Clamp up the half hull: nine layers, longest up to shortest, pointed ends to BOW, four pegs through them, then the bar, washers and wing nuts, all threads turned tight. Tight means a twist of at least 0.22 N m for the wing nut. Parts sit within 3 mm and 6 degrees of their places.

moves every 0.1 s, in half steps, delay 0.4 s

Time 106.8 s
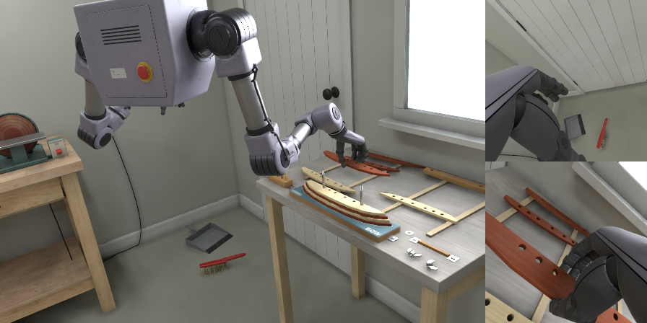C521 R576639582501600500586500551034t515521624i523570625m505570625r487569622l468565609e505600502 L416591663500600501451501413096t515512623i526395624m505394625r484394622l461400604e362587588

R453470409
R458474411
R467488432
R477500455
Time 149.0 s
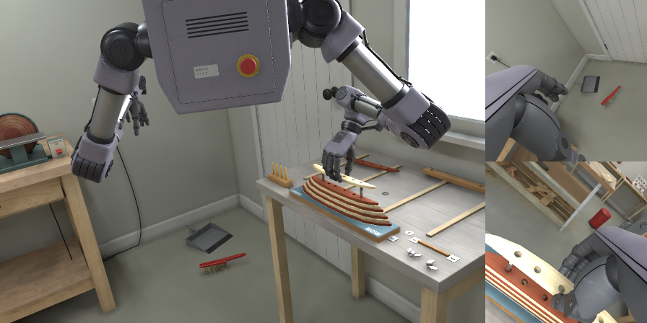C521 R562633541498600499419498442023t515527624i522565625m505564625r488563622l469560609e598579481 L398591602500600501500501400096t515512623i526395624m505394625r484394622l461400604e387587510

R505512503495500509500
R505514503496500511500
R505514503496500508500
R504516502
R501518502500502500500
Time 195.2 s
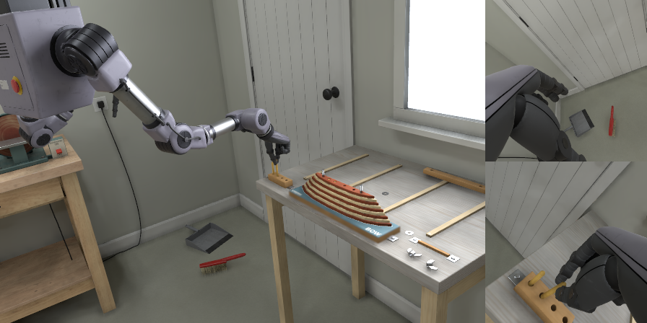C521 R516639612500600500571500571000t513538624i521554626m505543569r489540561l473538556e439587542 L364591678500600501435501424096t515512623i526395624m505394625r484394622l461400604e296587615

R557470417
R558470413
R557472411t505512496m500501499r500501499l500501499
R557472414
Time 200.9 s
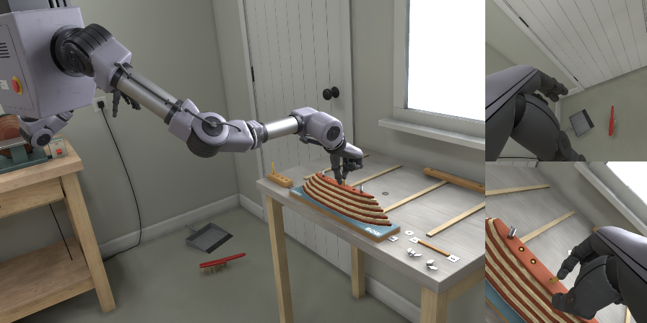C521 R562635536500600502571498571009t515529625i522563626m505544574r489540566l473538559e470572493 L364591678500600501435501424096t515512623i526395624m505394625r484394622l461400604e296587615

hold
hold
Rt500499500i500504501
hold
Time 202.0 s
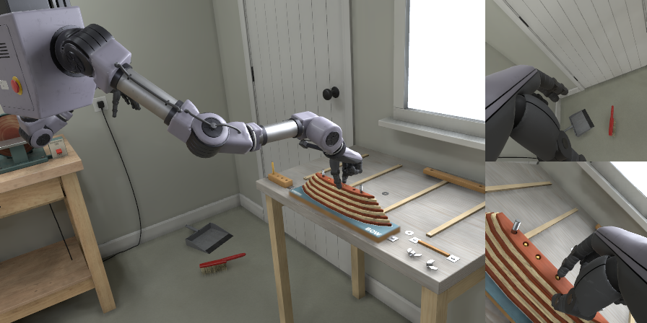C521 R561633537500600502571498571012t514528625i522567626m505544574r489540566l473538559e470573491 L364591678500600501435501424096t515512623i526395624m505394625r484394622l461400604e296587615

R442506600498500501500
R443510596
R445512595
R443514596
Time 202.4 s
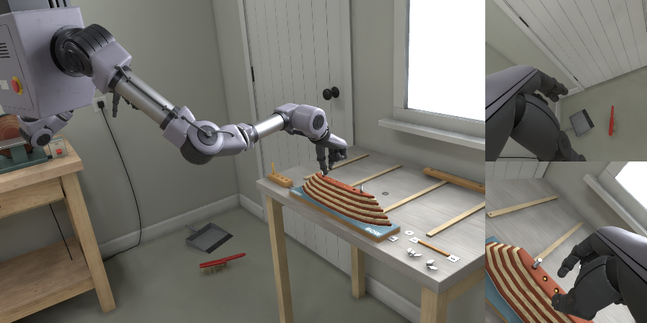C521 R551629555500600502571499571011t514528625i522565626m505544574r489540566l473538559e464580497 L364591678500600501435501424096t515512623i526395624m505394625r484394622l461400604e296587615

R442514600499498498500
R442516594
R443514596
R443516596
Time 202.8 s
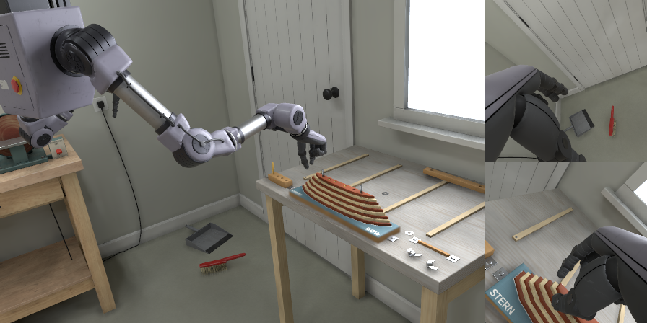C521 R539631575500600501571499571011t514528625i522565626m505544574r489540566l473538559e455586512 L364591678500600501435501424096t515512623i526395624m505394625r484394622l461400604e296588615

R443514596
R442516594
R443514596
R451524583
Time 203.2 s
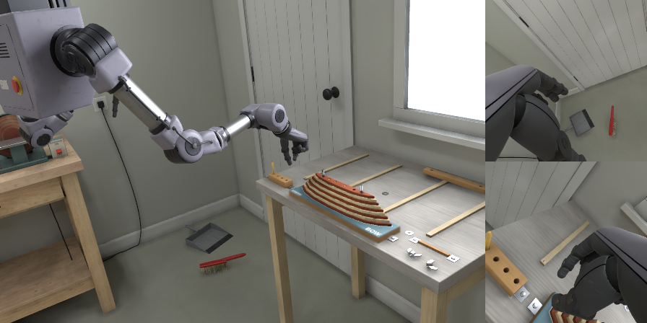C521 R527634595500600501570499571011t514528625i522565626m505544574r489540566l473538559e446588528 L364591678500600501435501424096t515512623i526395624m505394625r484394622l461400604e296588615

R466538557
R481546531
R492540512
R498526504500500500500
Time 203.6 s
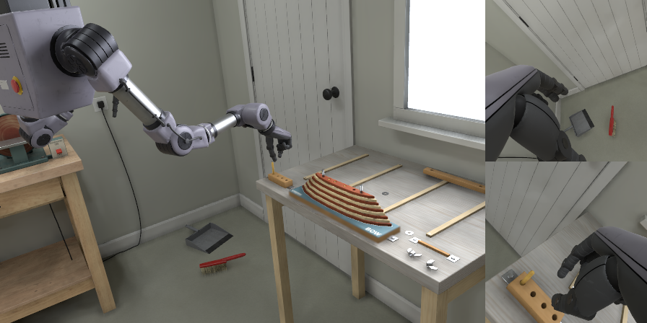C521 R515638614500600501570500571011t514528625i522565626m505544574r489540566l473538559e438586543 L364591679500600501435501424096t515512623i526395624m505394625r484394622l461400604e296588615

R502514499
hold
hold
hold
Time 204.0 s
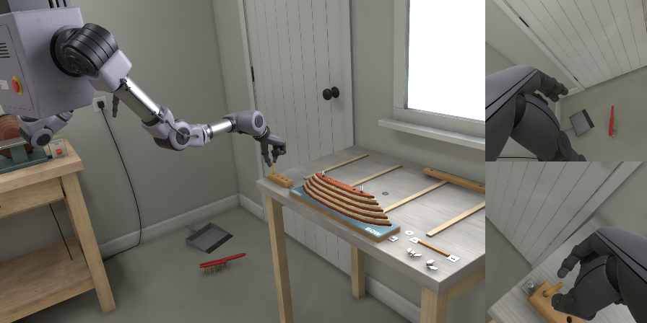C521 R512646618500600500570500571011t514528625i522565626m505544574r489540566l473538559e437584547 L364591678500600501435501424096t515512623i526395624m505394625r484394622l461400604e296587615

hold
Rt501503500i500498500
Rt501506500i500495500
hold
Rt500506500i500495500
Rt500505500i500495500
Rt500505500i500495500
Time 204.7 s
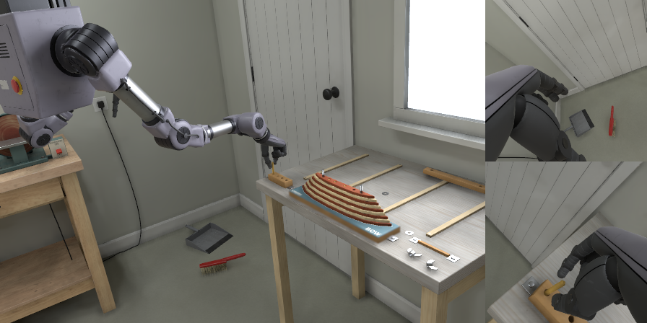C521 R513647618500600500570500571009t515529625i522564626m505544574r489540566l473538559e437584547 L364591678500600501435501424096t515512623i526395624m505394625r484394622l461400604e296587615

Rt500505500i500494500
Rt500502499i500498499
Rt500506498i499494498m500500499r500500499
Rt501510496i499491496m500500497r500500497l500500497
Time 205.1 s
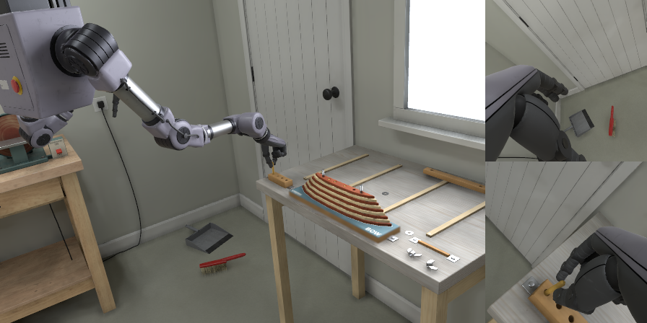C521 R513647618500600500570500571000t515536625i521557626m505544574r489540566l473538559e437584547 L364591678500600501435501424096t515512623i526395624m505394625r484394622l461400604e296587615

R500496500t502512496i499489495
R500476500i499489495m500500497r500500497
R500452500t503511496i499488495m500500497r500500497l500500498
R502434499i499489496m500500497l500500498
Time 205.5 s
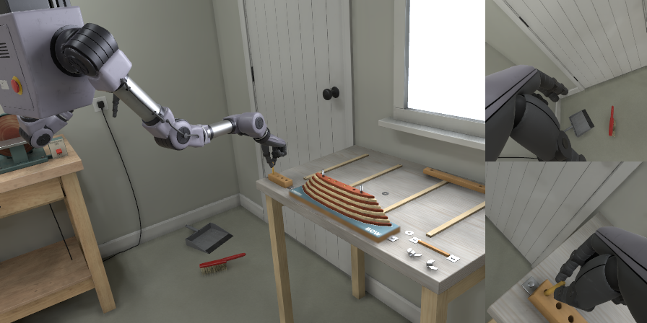C521 R513647618500600500570500571000t514538625i521556626m505544574r489540565l473538559e437584547 L364591678500600501435501424096t515512623i526395624m505394625r484394622l461400604e296587615

R505430493m500500497r500500497l500500498
R522438467
R540448438m500500497r500501497l500501498
R552460418
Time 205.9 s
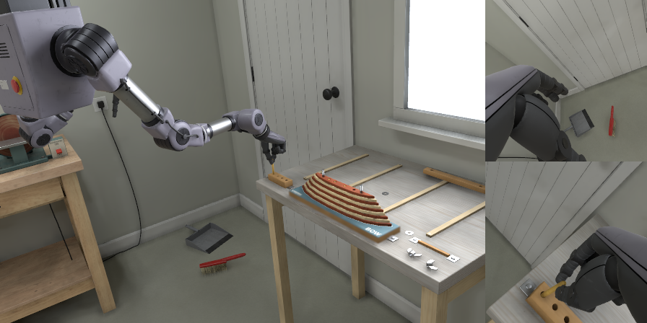C521 R513640618500600500570500571000t514539624i521555625m505544570r489540561l473538556e437585546 L364591678500600501435501424096t515512623i526395624m505394625r484394622l461400604e296587615

R557460411i499488495m500500497r500501498l500501498
R559462410
R556464412t504511497m500501498r500501499l500501498
R559462410
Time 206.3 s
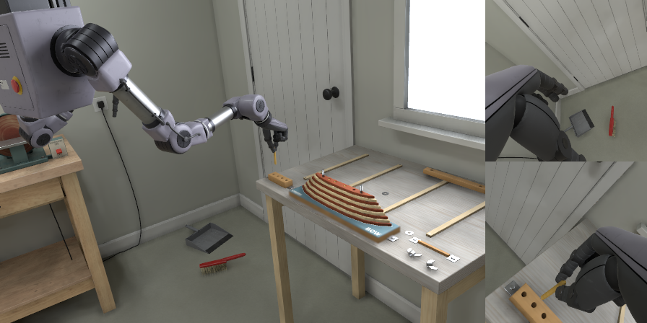C521 R518628610500600500570500571000t514539624i521555625m505544566r488541558l473538554e441587538 L364591678500600501435501424096t515512623i526395624m505394625r484394622l461400604e296587615

R559462410
R559468410
R559476410
R561488406
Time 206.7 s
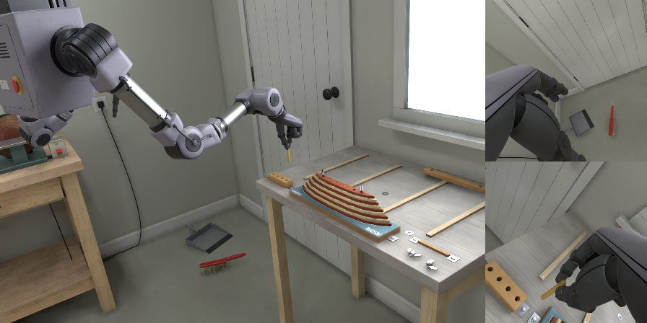C521 R530620591500600500570500571000t514539624i521555625m505544564r488542557l472539551e452586523 L364591678500600501435501424096t515512623i526395624m505394625r484394622l461400604e296587615

R561500406
R561506406
R559508407
R559510407
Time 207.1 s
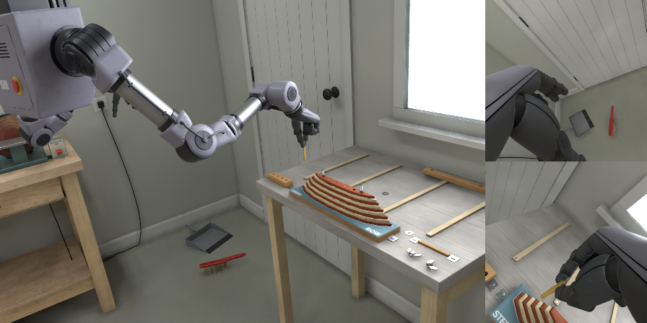C521 R543614572500600500570500571000t514539624i521555625m505545563r488542556l472540551e462581506 L364591678501600501435501424096t515512623i526395624m505394625r484394622l461400604e296587615

R561510406
R560508409
R557510411499502498500
R540522438
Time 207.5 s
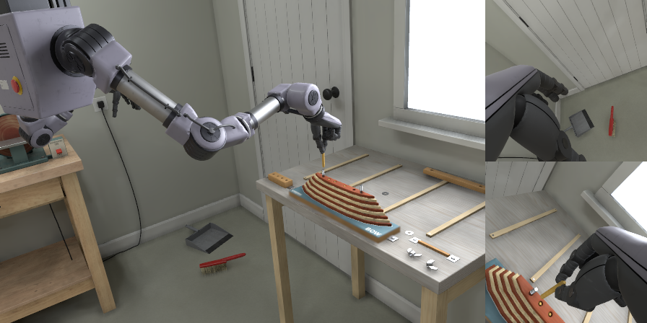C521 R555615553500600500570500571000t514539624i521555625m505545563r488542556l472540551e470573494 L364591678500600501435501424096t515512623i526395624m505394625r484394622l461400604e296587615

R523532464
R507524487500500500500
hold
hold
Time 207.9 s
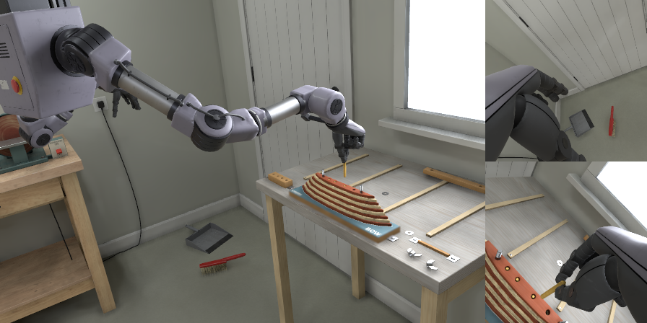C521 R567617534500600500571500571000t514539624i521555625m505545563r488542556l472540551e475566490 L364591678500600501435501424096t515512623i526395624m505394625r484394622l461400604e296587615

hold
R501512502502500499500
R502522503504500499500
R501524502
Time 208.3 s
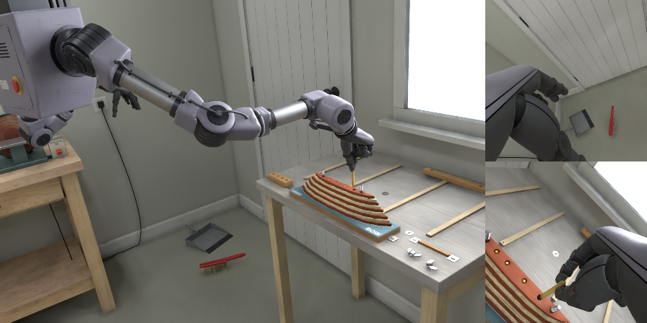C521 R569621531500600500571500571000t514539624i521555625m505545563r488542556l472540551e476566491 L364591678500600501435501424096t515512623i526395624m505394625r484394622l461400604e296587615

R501520502
R500520500
R500518500
R499516498
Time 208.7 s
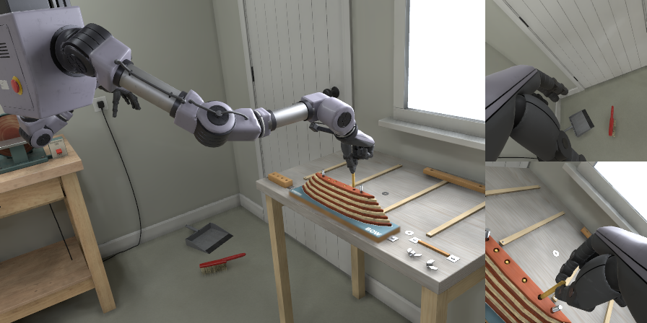C521 R569624532500600502571499571000t514539624i521555625m505545563r488542556l472540551e476566493 L364591678500600501435501424096t515512623i526395624m505394625r484394622l461400604e296587615

hold
Rt505512496r500501499l500501500
hold
Rt503509497i499491497
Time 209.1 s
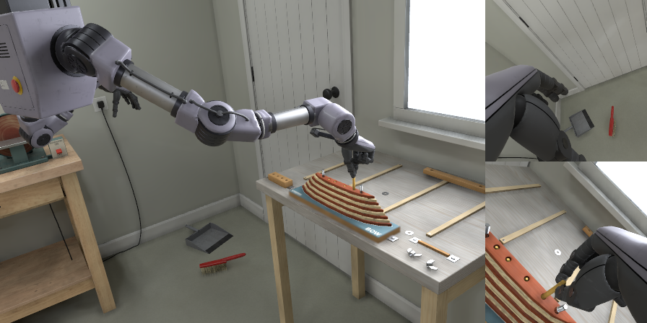C521 R570627532501600502570498571000t514539624i521555625m505545563r488542556l472540551e476566495 L364591678500600501435501424096t515512623i526395624m505394625r484394622l461400604e296587615

Rt501503499i500497499r500499500l500499500
Rt499500500i500500499r500499501
Rt500499500i500500499
Rt500499500i500501500
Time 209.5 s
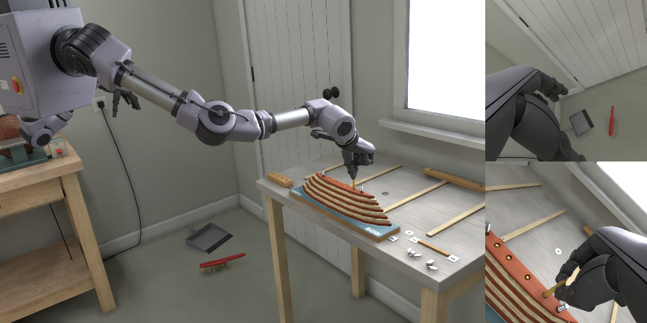C521 R570628532501600502571498571000t515539624i521555625m505545563r488543556l472541551e476566495 L364591678500600501435501424096t515512623i526395624m505394625r484394622l461400604e296587615

Rt500499500
Rt500497500i500503500
Rt501493500i501506500m500499503r500499503l500499502
Rt501493500m500500506r500499505l500499504
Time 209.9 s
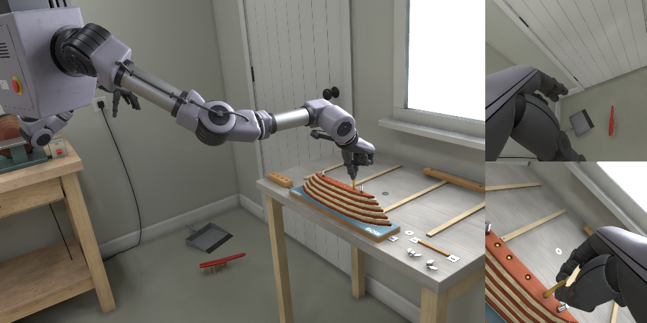C521 R570628532500600502571498571000t514537625i521557625m505545563r488542556l472540551e476566495 L364591678500600501435501424096t515512623i526395624m505394625r484394622l461400604e296587615

Rm500500506r500499505l501498505
Rm500500506r500499505l500499505
Rm500499505r500499505l500499505
R500498500m500499504
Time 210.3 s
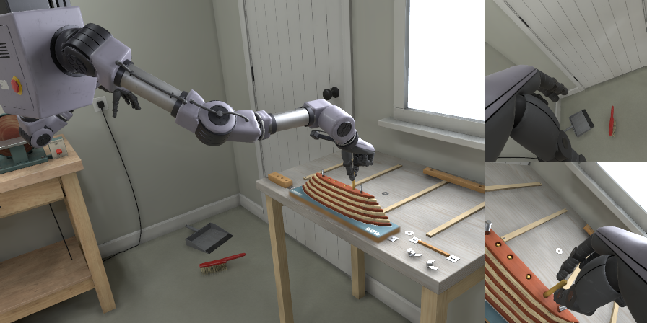C521 R570628532500600502571498571006t515532624i522562625m505544566r488541559l473539553e476566495 L364591678500600501435501424096t515512623i526395624m505394625r484394622l461400604e296587615

R500486500l500500502
R499474498
R495472494
R491478489
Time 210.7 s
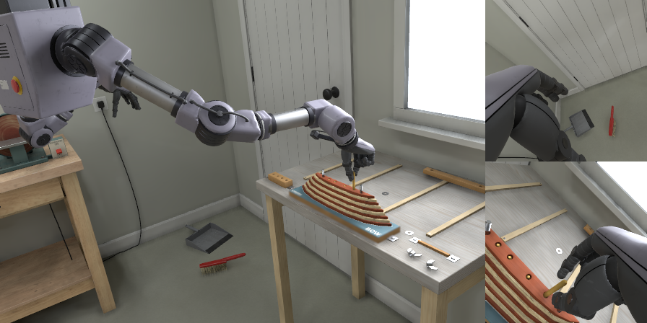C521 R570628532500600502571498571009t515530624i522563626m505543573r489540565l473537559e476566495 L364591678500600501435501424096t515512623i526395624m505394625r484394622l461400604e296587615

R491488492
hold
hold
hold
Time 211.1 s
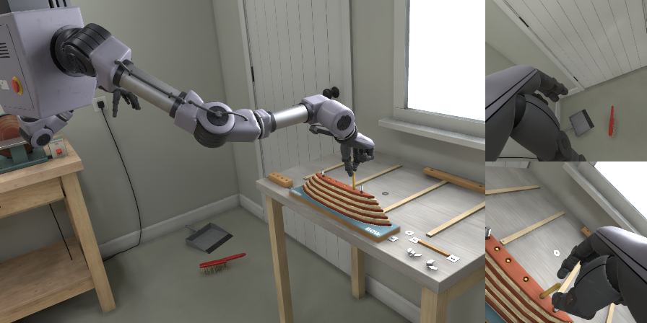C521 R568623530501600502571498571009t515529624i522563626m505543574r489540566l473537559e475566490 L364591678500600501435501424096t515512623i526395624m505394625r484394622l461400604e296587615

R498504491498500501500
R496508485
R494516487
R494524492
R496542498
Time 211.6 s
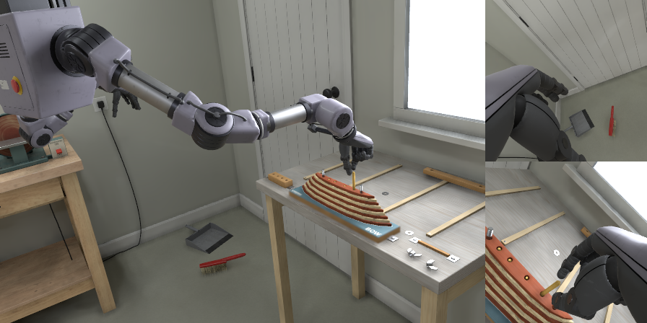C521 R568623530500600502571498571009t515529624i522563626m505543574r489540566l473537559e474566489 L364591678500600501435501424096t515512623i526395624m505394625r484394622l461400604e296587615

R499550498
R500552500499500498500
R500546500
R500536500
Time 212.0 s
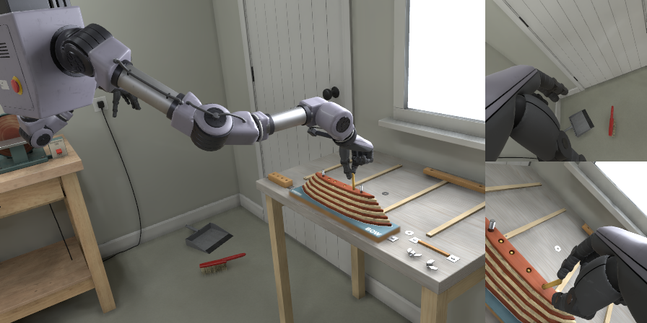C521 R567627528500600501570499571009t515529624i522563626m505543574r489540566l473537559e474567489 L364591678500600501435501424096t515512623i526395624m505394625r484394622l461400604e296587615

R497528500
Ri500496499
hold
Ri500496500
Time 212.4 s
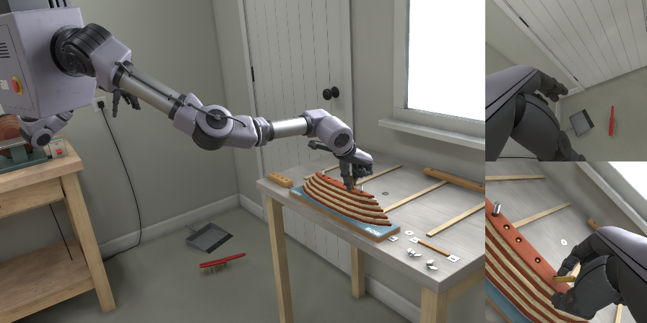C521 R567636528501600501570499571010t515529624i522566626m505543574r489540566l473537559e474568495 L364591679500600501435501424096t515512623i526395624m505394625r484394622l461400604e296587615

hold
R493512495
R494516492i500496499
R494518492
R491518492
hold
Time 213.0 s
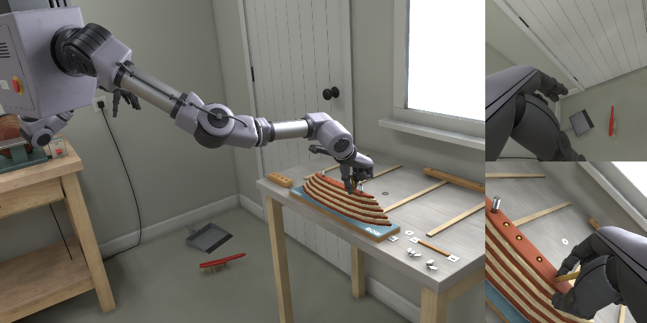C521 R568638529501600502570498571010t515529624i522565626m505543574r489540566l473537559e474568496 L364591679500600501435501424096t515512623i526395624m505394625r484394622l461400604e296587615

R490518490
hold
R490514490
R491500492
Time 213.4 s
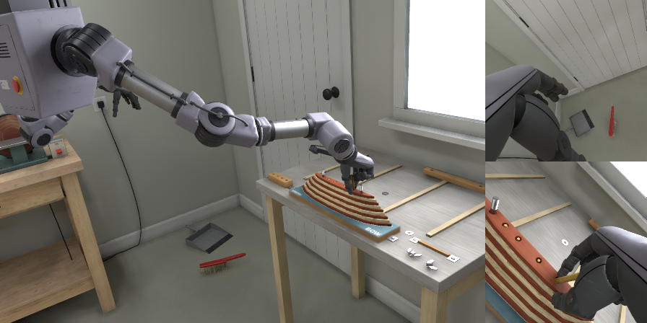C521 R568638529502600502570497571009t515529624i522563625m505543574r489540566l473537559e475568497 L364591679501600501435501424096t515512623i526395624m505394625r484394622l461400604e296587615

R492484493497500502500i500498500
R498464497498500501500
R503450500i499494499
R504446502502500499500
R504448502i500499500
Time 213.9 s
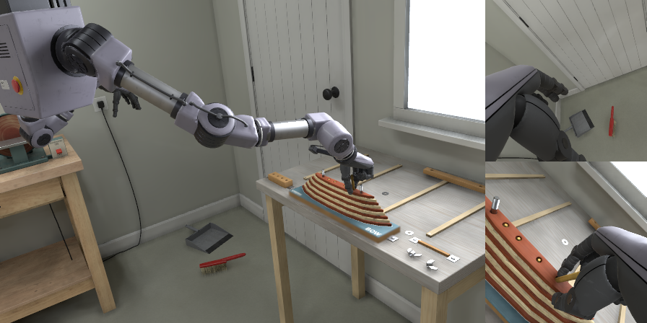C521 R567637528501600502570498571010t515529624i522566626m505543574r489540566l473537559e474568495 L364591678500600501435501424096t515512623i526395624m505394625r484394622l461400604e296588615

R509456495i500502500
R520464489
R525478483i500502500
R527490479
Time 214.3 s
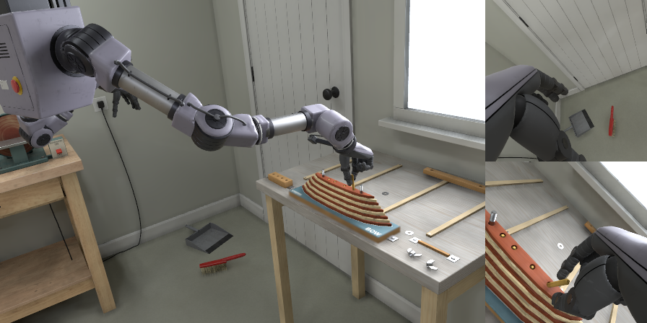C521 R568627529502600502571498571008t515529624i522561625m505543574r489540566l473537559e474567489 L364591678500600501435501424096t515512623i526395624m505394625r484394622l461400604e296587615

R517498486
hold
R500500500
hold
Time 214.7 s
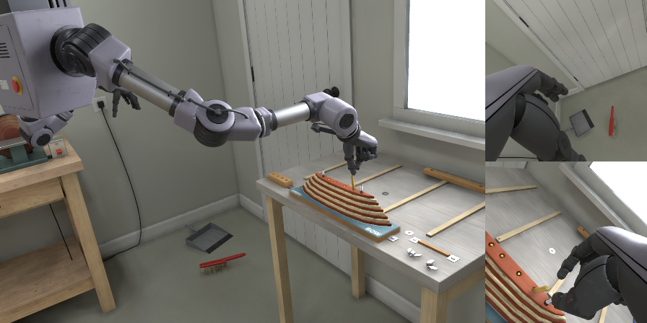C521 R572621526501600502571498571009t515529624i522563625m505543574r489540566l473537559e477563490 L364591678500600501435501424096t515512623i526395624m505394625r484394622l461400604e296587615

hold
hold
R490502510
R479502522
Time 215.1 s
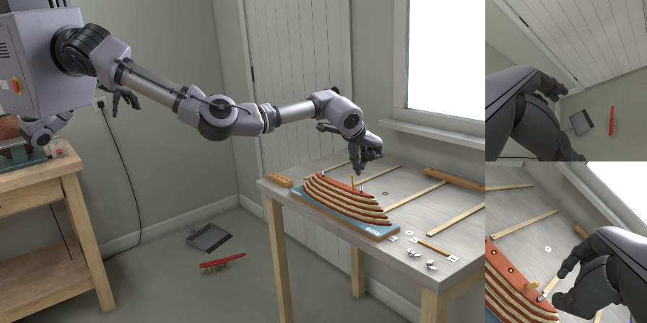C521 R573621525501600502571498571009t515529624i522563625m505543574r489540566l473537559e478562491 L364591678500600501435501424096t515512623i526395624m505394625r484394622l461400604e296587615

R471502525
R475500523
R486500514502500499500
hold
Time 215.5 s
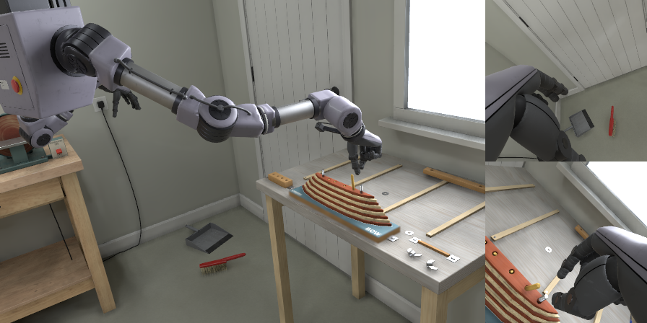C521 R571621527501600502571498571009t515529624i522563625m505543574r489540566l473537559e477564490 L364591678500600501435501424096t515512623i526395624m505394625r484394622l461400604e296587615

hold
hold
hold
R500504497506500498500t500499500i500501500
